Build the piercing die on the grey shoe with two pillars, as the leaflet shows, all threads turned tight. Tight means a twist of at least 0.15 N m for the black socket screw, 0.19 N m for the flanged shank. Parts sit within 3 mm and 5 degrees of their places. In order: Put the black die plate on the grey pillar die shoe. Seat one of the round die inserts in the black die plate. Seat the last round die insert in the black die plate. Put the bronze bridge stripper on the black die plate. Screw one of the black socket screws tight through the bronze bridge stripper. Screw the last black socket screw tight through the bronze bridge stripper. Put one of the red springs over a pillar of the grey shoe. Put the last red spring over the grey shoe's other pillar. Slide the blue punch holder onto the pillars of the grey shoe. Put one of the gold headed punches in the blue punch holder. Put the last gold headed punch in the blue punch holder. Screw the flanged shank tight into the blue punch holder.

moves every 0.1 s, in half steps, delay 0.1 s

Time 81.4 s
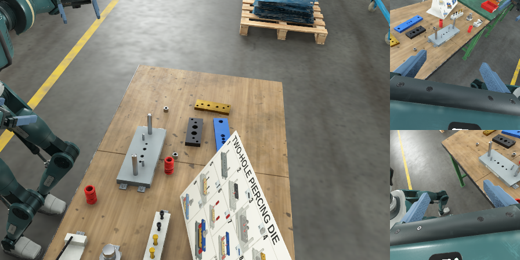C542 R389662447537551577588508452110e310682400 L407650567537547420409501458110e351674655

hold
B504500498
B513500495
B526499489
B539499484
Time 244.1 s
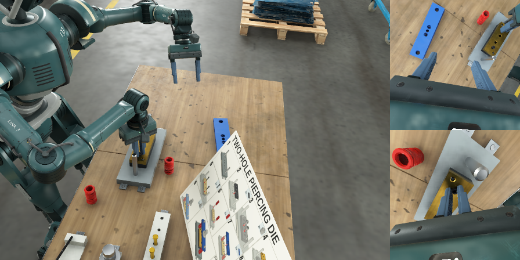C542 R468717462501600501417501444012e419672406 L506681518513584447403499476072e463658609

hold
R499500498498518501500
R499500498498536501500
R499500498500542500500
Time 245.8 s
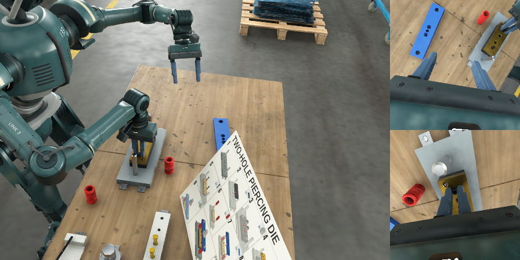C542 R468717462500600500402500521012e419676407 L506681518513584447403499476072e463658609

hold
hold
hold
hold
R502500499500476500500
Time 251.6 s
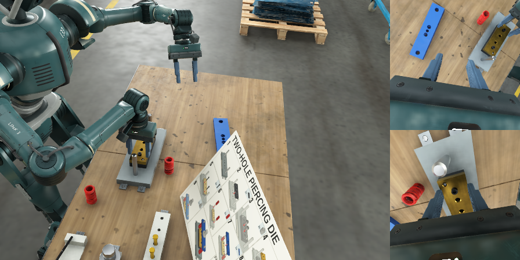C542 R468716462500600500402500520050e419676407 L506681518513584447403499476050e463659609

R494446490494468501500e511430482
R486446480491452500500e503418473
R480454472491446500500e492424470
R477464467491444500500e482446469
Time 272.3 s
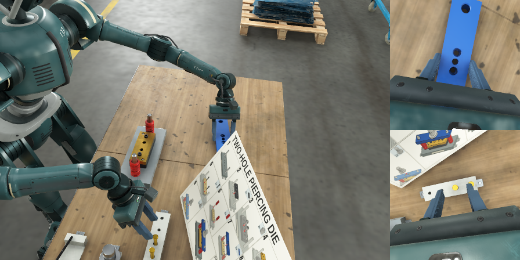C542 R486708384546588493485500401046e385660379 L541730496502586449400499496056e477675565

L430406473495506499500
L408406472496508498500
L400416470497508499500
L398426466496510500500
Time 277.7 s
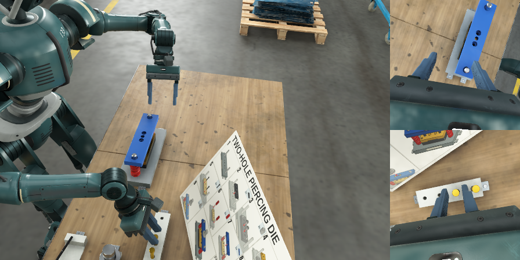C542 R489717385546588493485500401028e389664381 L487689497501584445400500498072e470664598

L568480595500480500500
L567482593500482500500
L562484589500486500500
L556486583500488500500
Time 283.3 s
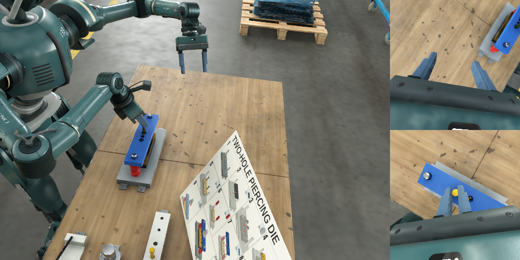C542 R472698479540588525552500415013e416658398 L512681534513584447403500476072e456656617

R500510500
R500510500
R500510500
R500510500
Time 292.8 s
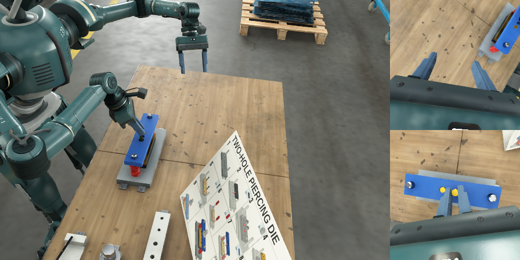C542 R471698469546588509520500402013e414657396 L512681534513583447403500476072e456656617

R500510500
R500510500
R500510500
R500510500
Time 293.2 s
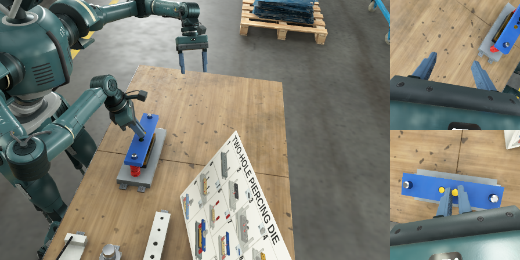C542 R471700469546588509520500402013e414658396 L512681534513583447403500476072e456656617

R500510500
R500510500
R500510500
R500510500
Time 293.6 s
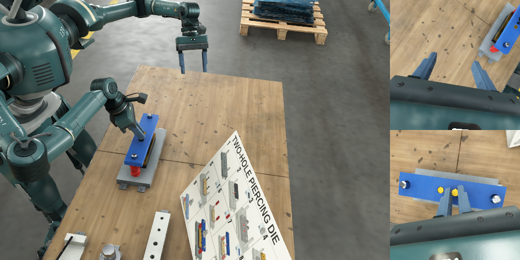C542 R471703469546588509520500402013e414659396 L512681534513583447403500476072e456656617

R500510500
R500510500
R500510500
hold
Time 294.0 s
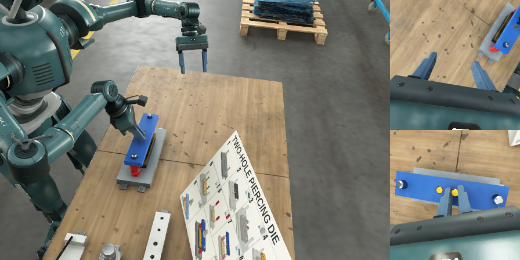C542 R471705469546588509520500402013e414660396 L512681534513583447403500476072e456656617

hold
hold
R502500499500500500513
R502498499
hold
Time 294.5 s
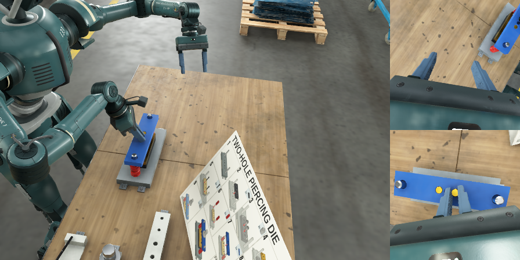C542 R471705469546589509520500402017e413661396 L512681534513583447403500476072e456656617

R501496497500498500500
R499480494500494500500
R497462483499490503500
R494460453499480505500
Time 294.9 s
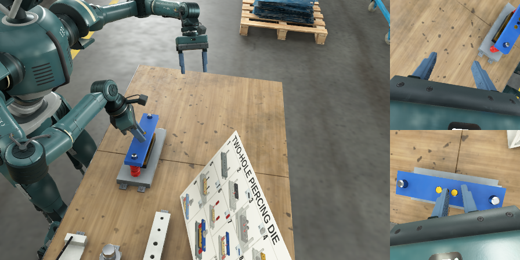C542 R471702468545589511523500403026e413660395 L512681534513583447403500476072e456656617

R488466422498468508500
R484474403495456512500
R484484399494450513500
R484492403492448514500
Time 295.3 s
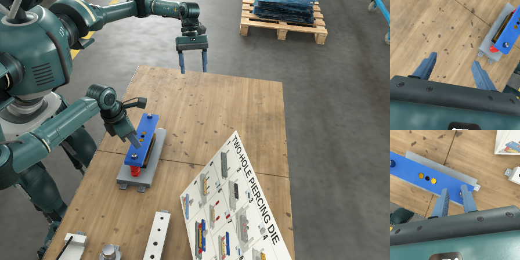C542 R468695450535592519548500412026e401655386 L512681534513583447403500476072e456656617

R484496408491446512500
R484500410490444510500
R484502412487446510500
R486504411486446508500
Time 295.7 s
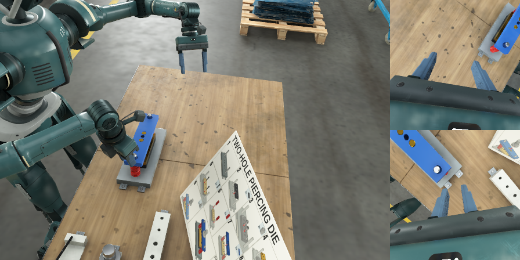C542 R464694430518596523579500439026e391653381 L512681534513583447403500476072e456656617

R487506413488446507500
R486506411485446506500
R487508408484446504500
R486510407486446503500
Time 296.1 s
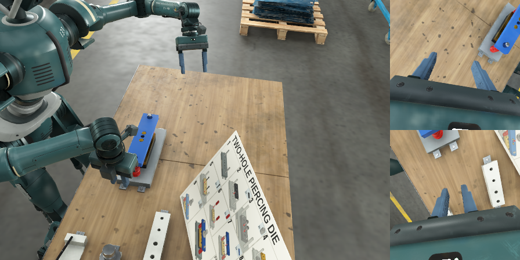C542 R461696410504598517597500475026e388652380 L512681534513583447403500476072e456656617

R487514404485448502500
R489520396484448500500
R490526393486448499500e481496495
R490534402487456498500
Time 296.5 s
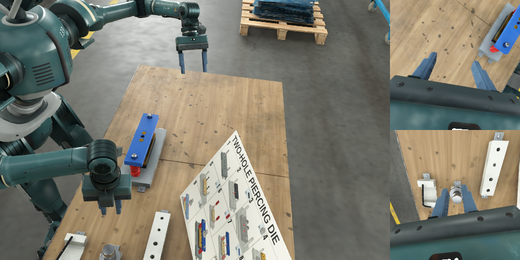C542 R459699388499600507599500515026e385652379 L512681534513583447403500476072e456656617

R490538418489466497500
R495542450495478499500
R498538480497488499500
R501524497
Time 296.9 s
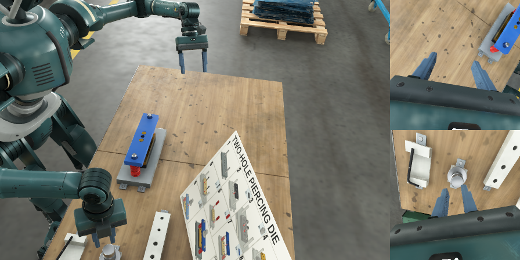C542 R457708373499600501593500536026e383653378 L512681534513583447403500476072e456656617

hold
hold
hold
R500500500500500500522
hold
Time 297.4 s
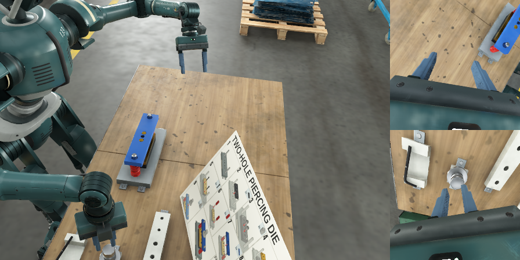C542 R457710373499600500593500537026e383654378 L512681534513583447403500476072e456656617

hold
hold
hold
hold
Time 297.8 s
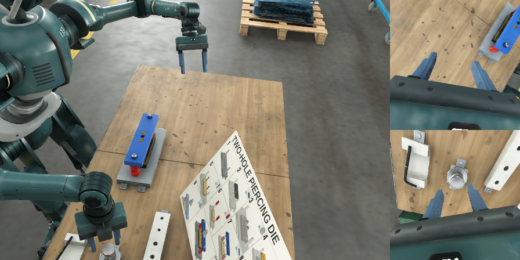C542 R457710373500600500593500537048e383654378 L512681534513583447403500476072e456656617

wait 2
R500502500
R505516504500502500500
R508530507
R507538505
R503540501
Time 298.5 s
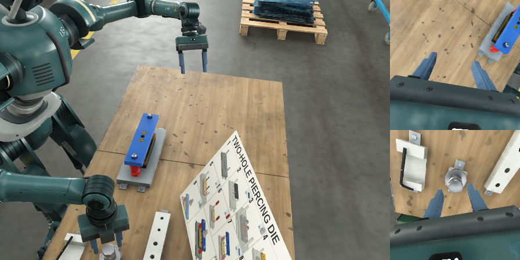C542 R458714374499600500593500536048e384656378 L512681534513583447403500476072e456656617

R500536500
R500528500
R500518500
hold
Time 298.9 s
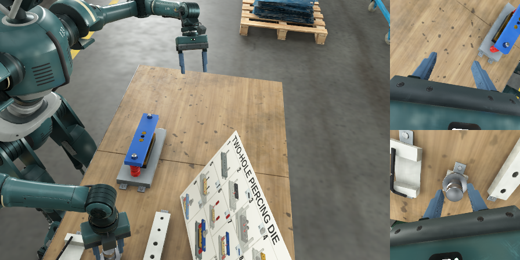C542 R459721374499600500593501536048e384658379 L512681534513583447403500476072e456656617

hold
hold
R498498501500500500460
R498496501500500500460
R500496500500500500460
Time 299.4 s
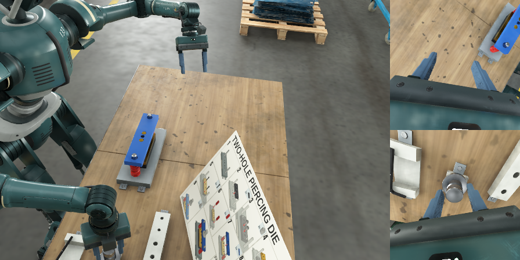C542 R458722374499600500593501536042e384659379 L512681534513583447403500476072e456656617

R500498500500500500466
hold
hold
R500478500
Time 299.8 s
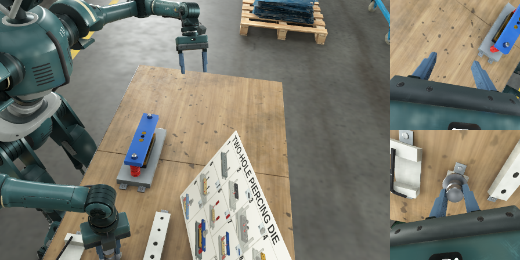C542 R458721374500600500593500536031e384659379 L512681534513584447403500476072e456656617

R500454504500496500500
R505430525499486498500
R505420550500478500500
R510422577500470500500
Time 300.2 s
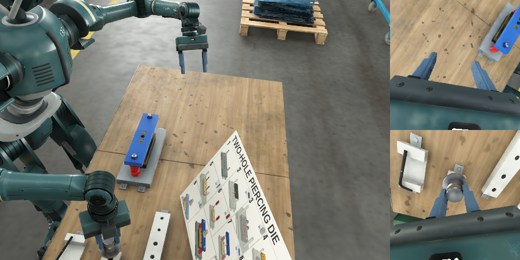C542 R459710378500600500590500543031e384656378 L512681534513584447403500476072e456656617

R513432596502462499500
R514444609502456499500
R515454616500450500500e542478513
R513464617500448500500
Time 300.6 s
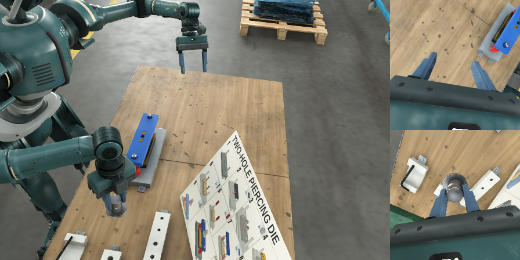C542 R461697399500600500573500568031e388651380 L512681534513584447403500476072e456656617

R513468619500446500500
R514474621503446501500
R516480622503446501500
R515484620500448500500
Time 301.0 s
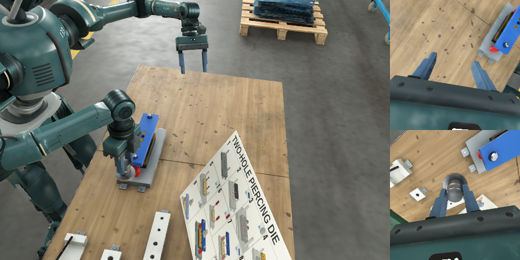C542 R464691426500600500539500592031e400648385 L512681534513584447403500476072e456656617

R515488623500450500500
R513494624502452499500
R514500621502456499500
R513508617500462500500e563494570
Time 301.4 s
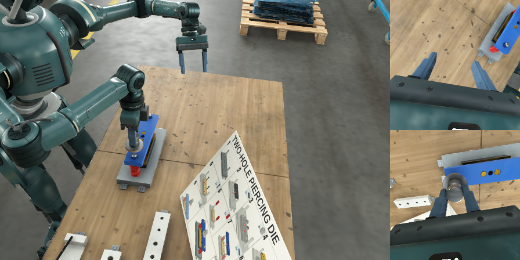C542 R467689453500600500502500600031e415647396 L512681534513584447403500476072e456656617

R514518605500468500500
R508528571502480499500
R503534537502490499500
R500520512500496500500
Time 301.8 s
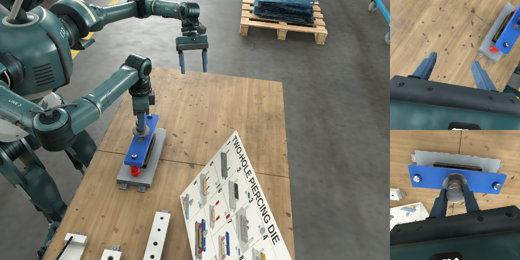C542 R470695472500600500482500598031e427648410 L512681534513583447403500476072e456656617

R501504502
R500498500500500500500
L500500500
hold
R502502499
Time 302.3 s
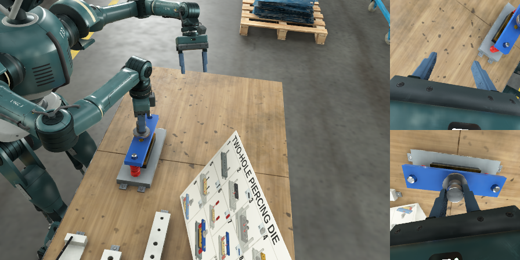C542 R470696473500600500480500598031e428649412 L512681534513583447403500476072e456656617

R502506499502500499500
R502506499
R502506499
R500508500
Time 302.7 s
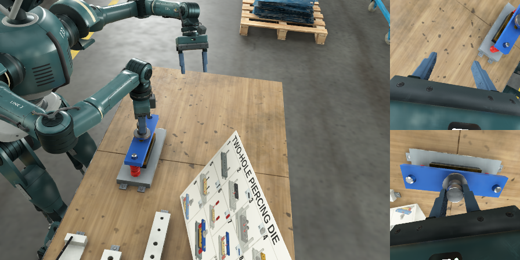C542 R470698473500600501480499598031e427650411 L512681534513584447403500476072e456656617

R501508502
R500508500
R500508500501500502500
R500498500
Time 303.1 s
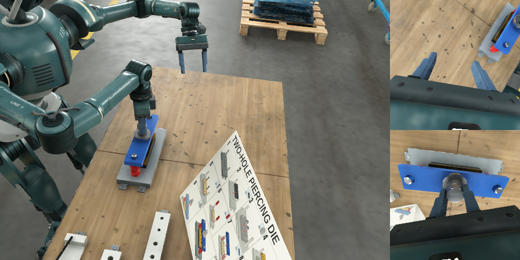C542 R470699473501600501480500598031e427651411 L512681534513583447403500476072e456656617

hold
hold
hold
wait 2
R499498498501544502500
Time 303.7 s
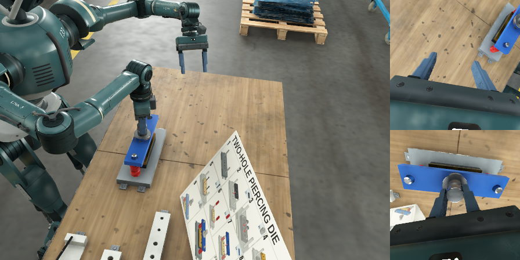C542 R470699473501600501480500598031e427651411 L512681534513583447403500476072e456656617

R499498498501590502500
R500498500501606502500
R500498500501606502500
R500498500501604502500
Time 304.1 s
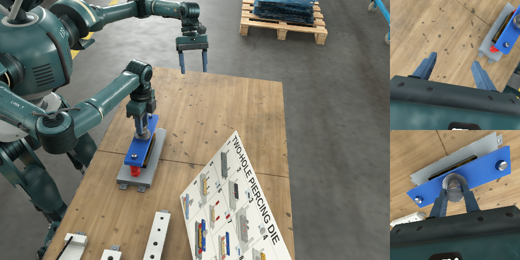C542 R470699473501600500542500591031e428651411 L512681534513583447403500476072e456656617

R500498500501606502500
R500498500503606501500
R500498500503608501500
R500498500503606501500
